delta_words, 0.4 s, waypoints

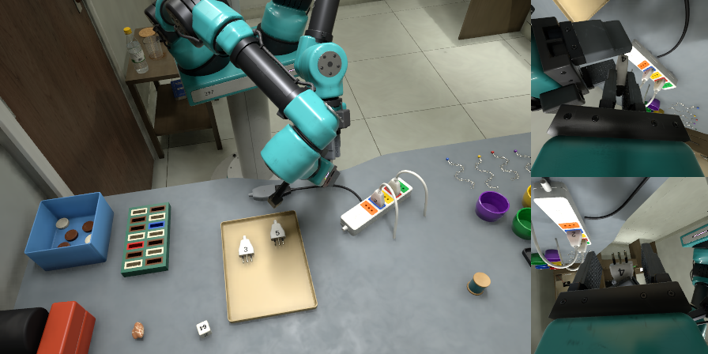R 69 649 558, 36 80 48, -76 -5 65, 62. L 91 616 580, 5 84 -54, 57 43 70, 12. Camera 799, -6 76 64, 100 8 0

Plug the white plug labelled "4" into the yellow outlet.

R left 1 down 1 near 1 open 5 L right 2 up 1 away 2 close 12
